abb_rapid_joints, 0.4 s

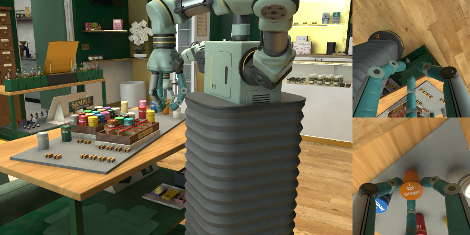R joints 77 114 -102 61 -98 86 26, 41 -802 78, 0 0 -100, 31 95 0, 43, tips 0 -29 147, 26 15 147, -26 15 147. L joints 139 49 -125 118 149 -98 -61, 398 253 291, 0 0 -100, 85 53 0, 26, tips 0 21 147, 18 -10 147, -18 -11 147. Torso joints 397. Base. Camera 685 1097 470, -34 -91 -23, -94 35 0
T_ROB_R: MoveAbsJ [77.1,114.4,-102.3,60.7,-97.7,85.5,26.0], vmax, fine, tool0;
T_ROB_R: g_MoveTo 43.0;
T_ROB_R: Set_thumb [0.0,-28.7,147.0];
T_ROB_R: Set_index [25.6,15.3,146.8];
T_ROB_R: Set_middle [-25.9,15.2,147.1];
T_ROB_L: MoveAbsJ [138.7,48.6,-124.5,117.7,149.1,-97.5,-60.9], vmax, fine, tool0;
T_ROB_L: g_MoveTo 25.8;
T_ROB_L: Set_thumb [0.0,21.1,146.6];
T_ROB_L: Set_index [18.1,-10.1,147.0];
T_ROB_L: Set_middle [-18.0,-10.5,146.5];
Set_torso [397.0];
Set_base [0.0,0.0,0.0];

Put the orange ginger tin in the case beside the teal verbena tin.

T_ROB_R: g_MoveTo 24.7;
T_ROB_R: Set_thumb [0.0,-20.4,144.4];
T_ROB_R: Set_index [16.9,9.9,143.6];
T_ROB_R: Set_middle [-17.1,9.5,143.8];
T_ROB_L: g_MoveTo 25.7;
T_ROB_L: Set_thumb [0.0,20.8,147.3];
T_ROB_L: Set_middle [-18.1,-10.6,146.5];
Set_base [0.0,0.1,0.0];
